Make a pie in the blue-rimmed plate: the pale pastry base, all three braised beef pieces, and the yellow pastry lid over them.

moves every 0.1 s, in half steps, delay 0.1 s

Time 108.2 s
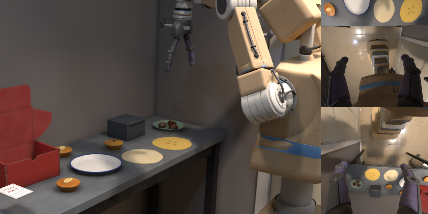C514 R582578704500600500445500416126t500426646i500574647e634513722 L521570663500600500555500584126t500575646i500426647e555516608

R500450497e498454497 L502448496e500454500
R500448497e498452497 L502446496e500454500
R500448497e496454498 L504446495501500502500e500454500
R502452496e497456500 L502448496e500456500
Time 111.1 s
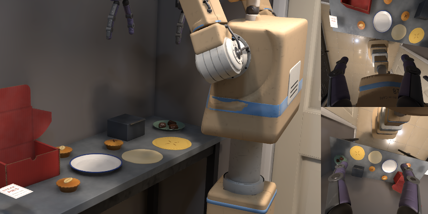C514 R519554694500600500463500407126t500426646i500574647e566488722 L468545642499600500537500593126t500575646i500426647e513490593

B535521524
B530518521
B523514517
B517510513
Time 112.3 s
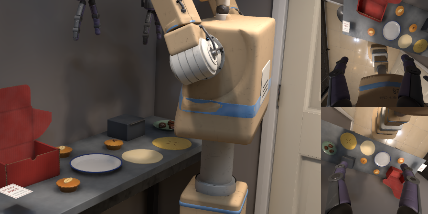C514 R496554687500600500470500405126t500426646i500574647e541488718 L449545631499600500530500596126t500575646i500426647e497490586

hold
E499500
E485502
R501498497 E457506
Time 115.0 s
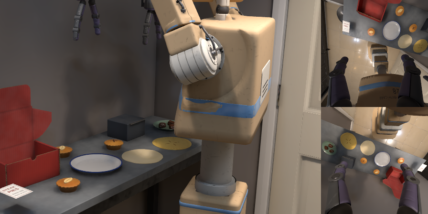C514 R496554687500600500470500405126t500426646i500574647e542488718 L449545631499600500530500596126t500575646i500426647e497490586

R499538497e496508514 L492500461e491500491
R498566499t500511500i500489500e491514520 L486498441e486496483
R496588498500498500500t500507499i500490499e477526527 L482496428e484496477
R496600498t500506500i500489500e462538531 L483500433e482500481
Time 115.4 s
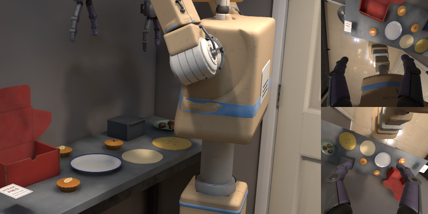C514 R496564687501600500470500405106t500438646i500561647e539491722 L447545623499600501530499596126t500575646i500426647e495489582

R496606498t500505500i500489500e452546528 L487500443e484502486
R496606500499498502500t500506500i500488500e445554528 L492500459e487504494
R497610501t500507500i500489496 L497498472e490504498
R497608501t500508500i500489492 L500500487e494504504
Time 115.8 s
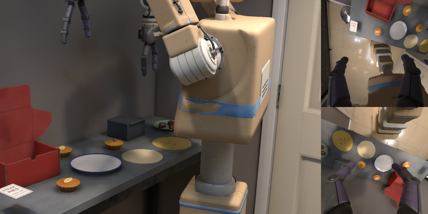C514 R495587688501600500472500404085t500446646i500547647e529502727 L444545613499600501530499595126t500575646i500426647e493489579

R497610501t500508500i500487485 Le497504505
R496608500499498502500t500508497i500488487
R496606500t500508494i500491491
R496608500501498503500t500508491i500497497
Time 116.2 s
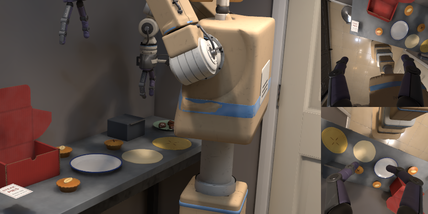C514 R493610688501600500472500404058t500456645i500531632e517515728 L444545612499600501530500596126t500575646i500426647e493489579

R496610500502498501500t500511488i500498499
R496608500t500511489
R495604502501498503500t500508497i500496499
R495602502t500503504i500488496
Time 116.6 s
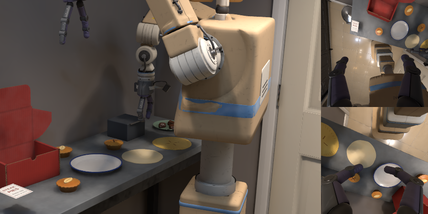C514 R492633688501600500473500404043t500469632i500528631e508532727 L443545612499600500530500596126t500575646i500426647e493489579

R495594502499498502500t500496503i500500501e484590501
R489580504t500499496i500503501e491582505
R486566507t500501494e496568500 L503498497
R481552507501500503500t500503496e497556497
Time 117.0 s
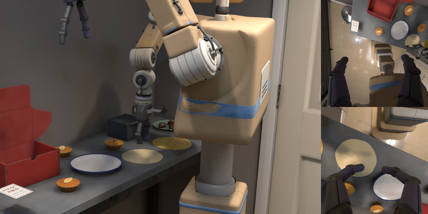C514 R490652689501600500474500403041t500469632i500526630e505548727 L444545612499600500530500596126t500575646i500426647e493488579

R484542506t500500499i500497499e502550501
R487524505t500501500i500501500e505534504
R492514503i500501500e502518501
R496504498
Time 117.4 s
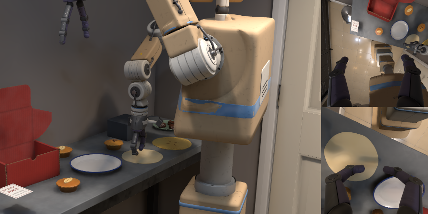C514 R487660691500600500474500403039t500471630i500527630e506556728 L444545612499600500530500595126t500575646i500426647e493489579

hold
hold
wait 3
R503496499
R503494497
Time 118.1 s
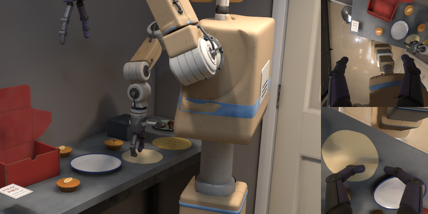C514 R486661691500600500474500403040t500471630i500528630e505556727 L444545612499600500530500596126t500575646i500426647e493489579

hold
hold
hold
R501504498
R501518498
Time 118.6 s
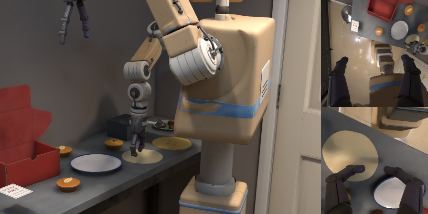C514 R487661691500600500474500403040t500471630i500528630e505556727 L444545612499600500530500596126t500575646i500426647e493489579

R502532496
R500536496
R500532496
R501522498
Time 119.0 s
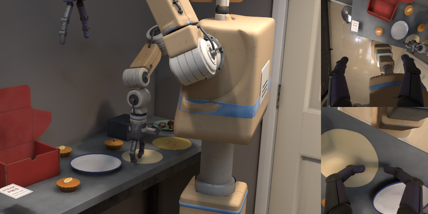C514 R486668690500600500474500403040t500471630i500528630e505561726 L444545612499600500530500596126t500575646i500426647e493489579

R501516498
R501510498
hold
Ri500500502
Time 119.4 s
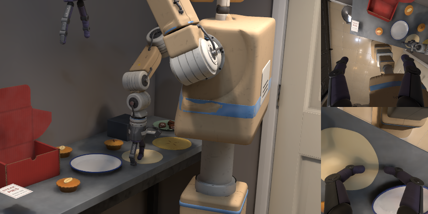C514 R486669690500600501474501403040t500471628i500528629e505562725 L444545612499600501530500595126t500575646i500426647e493489579

Rt500500503
Ri500500503
hold
R501506498t500499502i500496502
R501504498
Ri500496501
R503502499i500496501
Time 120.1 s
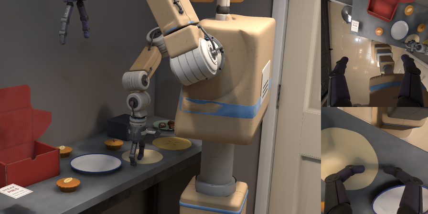C514 R486669690500600500475500403038t500471629i500525630e505562725 L444545612499600501530500596126t500575646i500426647e493489579

Ri500496501
Ri500496501
Rt500500501i500496500
Ri500496500
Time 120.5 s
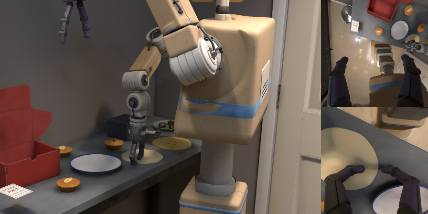C514 R486669690500600500475500403034t500471629i500521630e505562725 L444545612499600501530500596126t500575646i500426647e493489579

Ri500496500
Ri500496501
Ri500496501
Ri500496501
Ri500496501
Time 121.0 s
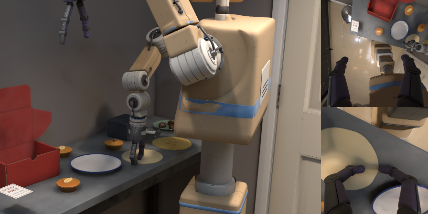C514 R486669690500600500475500403029t500471629i500517630e505562725 L444545612499600500530500596126t500575646i500426647e493489579

Ri500495500
Ri500495500
Ri500495500
Ri500496501
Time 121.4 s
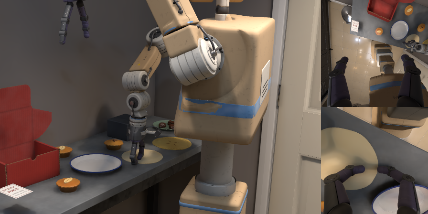C514 R486669690500600500475500403024t500471628i500512630e505562725 L444545612499600501530500596126t500575646i500426647e493489579

Ri500496501
Ri500496501
Ri500495500
Ri500495500
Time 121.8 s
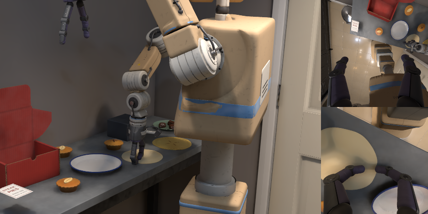C514 R486669690500600500475500403020t500471629i500507630e505562725 L444545612499600501530500596126t500575646i500426647e493489579

Rt500495503i500495500
Ri500495500
Ri500496501
Rt500498503i500498499
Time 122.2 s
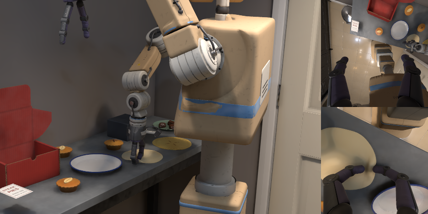C514 R486669690500600501475500403015t500470629i500502630e505562725 L444545612499600501530500596126t500575646i500426647e493489579

R504504502t500502501i500495496
Rt500505499i500492494
hold
hold
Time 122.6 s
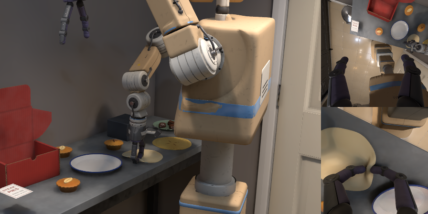C514 R486669690500600501475501403005t500474627i500496626e505562725 L444545612499600500530500595126t500575646i500426647e493489579

R502500496t500507500i500495499
hold
Rt500507500
hold
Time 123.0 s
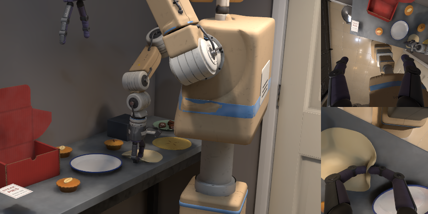C514 R486669691500600501475501403001t500477628i500494626e505562725 L444545612499600500530500596126t500575646i500426647e493489579

R502496496
R502484496t500506499
R503470499t500506499
R504458502t500506498
R504448506t500506498
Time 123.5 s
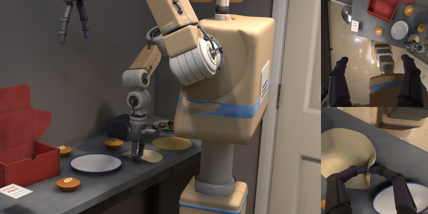C514 R486665691500600500474500403001t500478629i500495627e505559727 L443545612499600500530500596126t500575646i500426647e493489579

R504434511
R507424514500498500500i500495497
R507414519e518436524
R507406523500498500500e522428523
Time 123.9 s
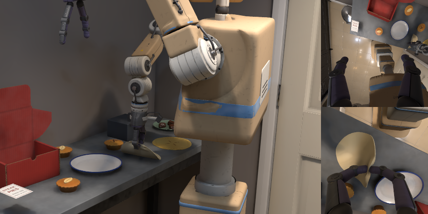C514 R487652693499600500475500403000t500478630i500495628e508548732 L444545612499600500530500596126t500575646i500426647e493489579

R508400526500498500500
R500402524
R476412518500498500500
R451428506502496501500
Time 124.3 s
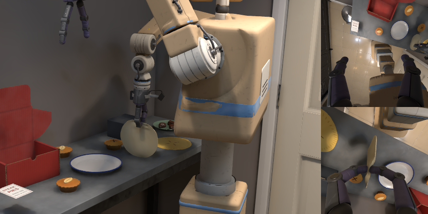C514 R487633699498600500476499403000t500478630i500495628e515535737 L444545612499600500530500596126t500575646i500426647e493488579

R425456490t500506497
R413478480
R412494475500498500500
R422498477
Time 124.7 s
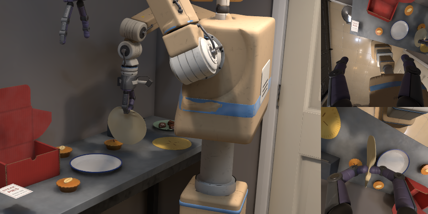C514 R471625697499600500478500402000t500478630i500495628e508532728 L443545612499600500530500596126t500575646i500426647e493488579

R436500482
R448504485501498503500
R459506488
R467506489
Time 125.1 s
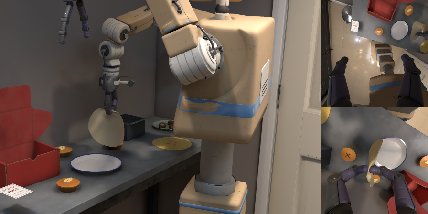C514 R458626694499600500479500402000t500478630i500495628e502534718 L444545612499600500530500595126t500575646i500426647e493488579

R479504493
R489502495
hold
hold
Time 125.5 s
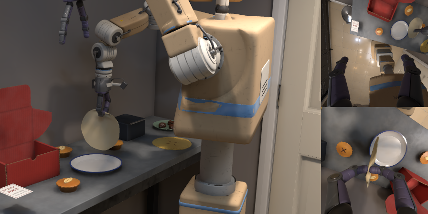C514 R454627692498600500479500402000t500478630i500495628e500536715 L443545612499600500530500595126t500575646i500426647e493488579

hold
R503498499
hold
hold
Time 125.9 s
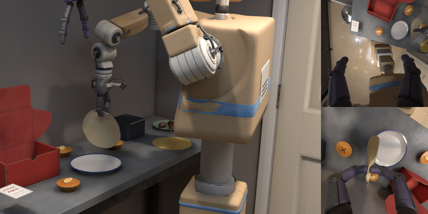C514 R454627692498600500479500402000t500478630i500495628e500536715 L444545612499600500530500596126t500575646i500426647e493488579

hold
hold
hold
hold
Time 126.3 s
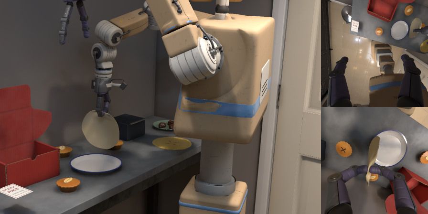C514 R454627692498600500479500402000t500478630i500495628e500536715 L444545612499600500530500596126t500575646i500426647e493488579

R503514497e496508494
R503530495e493516490
R500542487
R497542477
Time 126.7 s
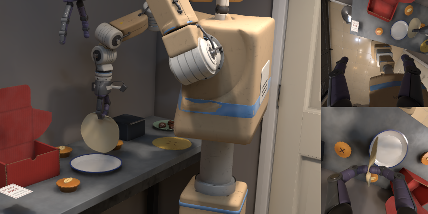C514 R454631692498600500479500402000t500478630i500495628e499538714 L444545612499600501530500596126t500575646i500426647e493489579

R497540468
R496538461
R495536458
R495534458
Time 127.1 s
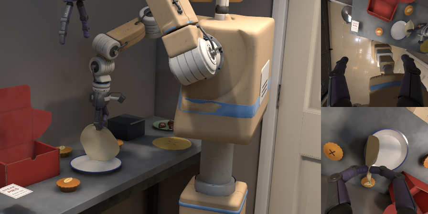C514 R452640685498600500479500402000t500478630i500495628e496545707 L444545612499600500530500595126t500575646i500426647e493489579

R494536460
R494536460
R495536463
R495536463
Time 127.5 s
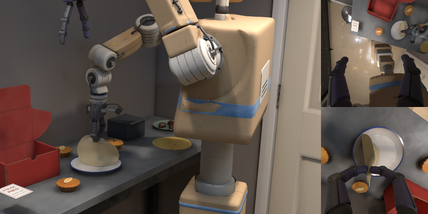C514 R451648677498600500479500402000t500478630i500495628e494552699 L443545612499600500530500595126t500575646i500426647e493489579

R496540465
R495540467
R495540467
R496536470
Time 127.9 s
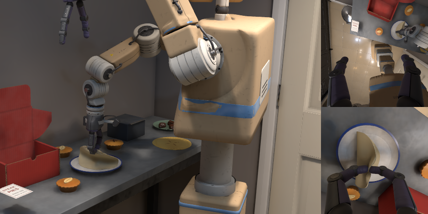C514 R449657670498600500479500402000t500478630i500495628e494560689 L443545612499600500530500596126t500575646i500426647e493489579

R499528478
R500518487
R502508492
hold
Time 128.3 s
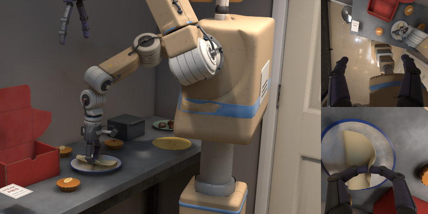C514 R448663666498600500479500402000t500478630i500495628e495565683 L443545612499600501530500595126t500575646i500426647e493489579

hold
hold
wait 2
R505496503
R507496503
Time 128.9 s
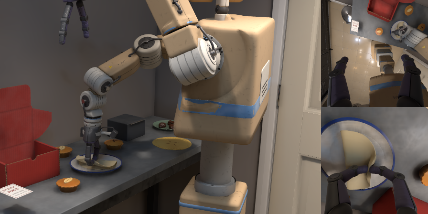C514 R448663666498600500479500402000t500478630i500495628e495565683 L443545612499600501530500596126t500575646i500426647e493489579

hold
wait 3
Rt500505498i500498498
R504492500t500502499i500510501
R504480500t500499501i500523503
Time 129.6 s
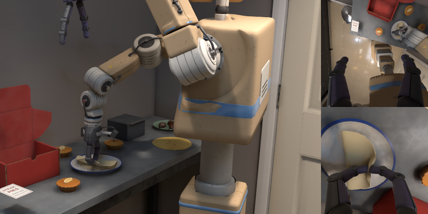C514 R448663666498600500479500402001t500479630i500496628e494564684 L443545612499600501530500596126t500575646i500426647e493489579

R504466502t500497501i500526503
R505456503
R506456501
R504464500i500504500
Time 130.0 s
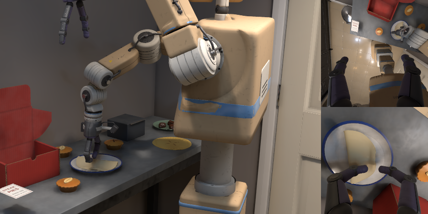C514 R448656666498600500479500402027t500477630i500521631e493558687 L443545612499600501530500595126t500575646i500426647e493489579

R504474500
hold
hold
hold
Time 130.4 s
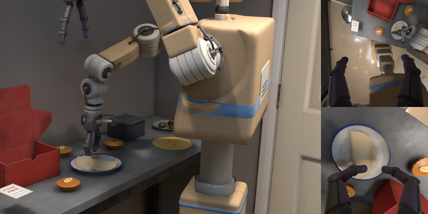C514 R449652666498600500479500402030t500476630i500523631e493556688 L443545612499600501530500596126t500575646i500426647e493489579

hold
hold
R504512502t500503499i500498499
R504526502t500505498i500495498
R504538502t500502500i500499500
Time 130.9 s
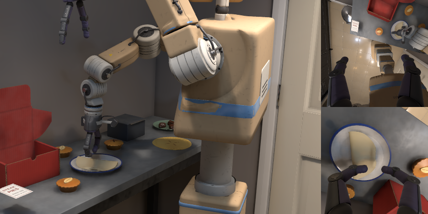C514 R449655666498600500479500402026t500479630i500521630e493559687 L444545612499600501530500595126t500575646i500426647e493489579

R504540502t500503499i500496499
R504536502t500504498i500493497
R502528501t500501501i500498501
R504520502t500500501i500498500
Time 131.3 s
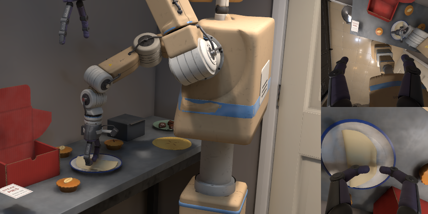C514 R448663667498600500479500402017t500482628i500516628e495565684 L443545612499600501530500596126t500575646i500426647e493489579

R504510502t500498502i500503503
R504504502i500502501
R504500500
hold
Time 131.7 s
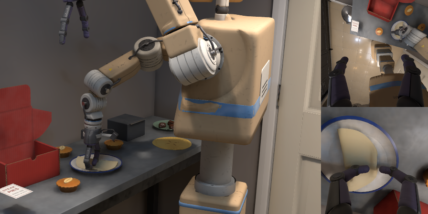C514 R448665667498600500479500402021t500481630i500519630e495567683 L443545612499600501530500596126t500575646i500426647e493489579

hold
R504498500
R505504503
R505506503
R505506503
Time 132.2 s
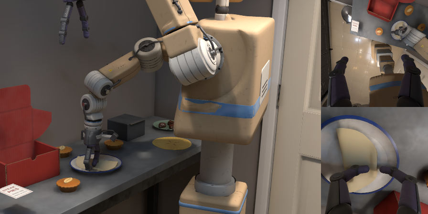C514 R448667667498600500479500402022t500481630i500519630e495568682 L443545612499600501530500596126t500575646i500426647e493489579

hold
R504502502
hold
R506502501
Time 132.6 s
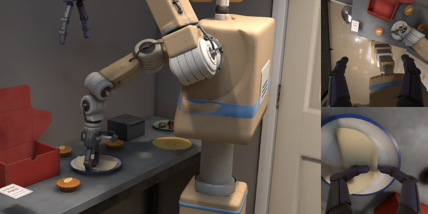C514 R448667667498600500479500402020t500481629i500518630e496569681 L444545612499600501530500596126t500575646i500426647e493489579

Ri500501501
hold
hold
Rt500504501i500496501
hold
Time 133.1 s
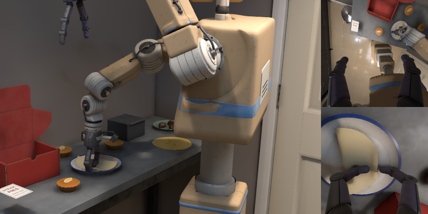C514 R448667667498600500479500402019t500482629i500518630e496569682 L444545612499600501530500596126t500575646i500426647e493489579

Rt500504501i500495500
R505500498t500503501i500495500
Ri500495500
Rt500497501i500495500
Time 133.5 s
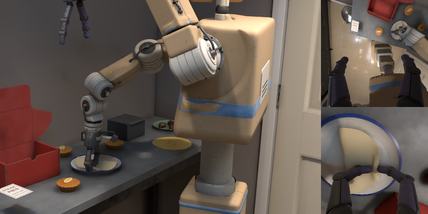C514 R448667667498600501479500402009t500487629i500512631e496569681 L444545612499600501530500595126t500575646i500426647e493489579

Ri500494500
R507502499i500494499
Ri500494499
Ri500494500
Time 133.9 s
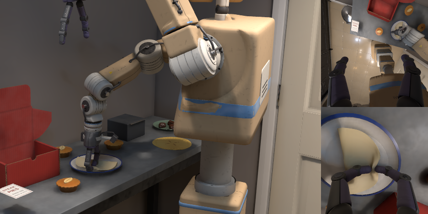C514 R448668667498600501479500402005t500485628i500507631e496569681 L443545612499600501530500596126t500575646i500426647e493489579

Ri500495500
Rt500500502
R505502503t500503501i500496497
Rt500506499i500492494
Rt500507498i500489493
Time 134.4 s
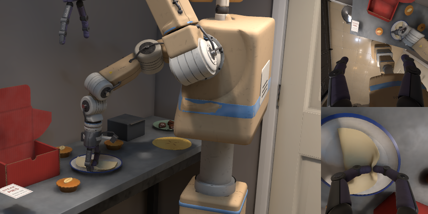C514 R448668667498600501479500402001t500486628i500504631e496569681 L444545612499600501530500596126t500575646i500426647e493489579

hold
hold
hold
R508490502i500489493
R508478502499500502500t500506498
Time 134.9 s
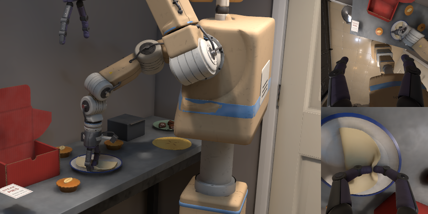C514 R448667667498600500479500402000t500487628i500503631e496568682 L443545612499600501530500595126t500575646i500426647e493489579

R506468505
R507462510
R508456512t500506498
R510452518
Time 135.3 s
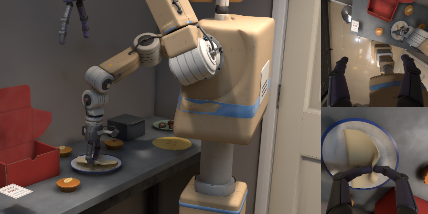C514 R449660669497600500479500402000t500487629i500504631e494562689 L443545612499600501530500595126t500575646i500426647e493489579

R510446522
R510440527i500488492
R508436526
R509432524
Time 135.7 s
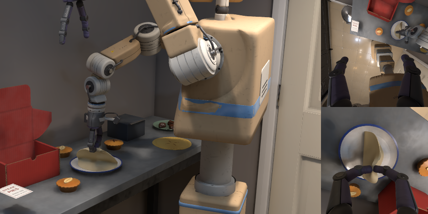C514 R450649674497600500479500402000t500488629i500504632e494553698 L443545612499600501530500596126t500575646i500426647e493489579

R508430517t500506497
R507430514
R507432514
R508432517
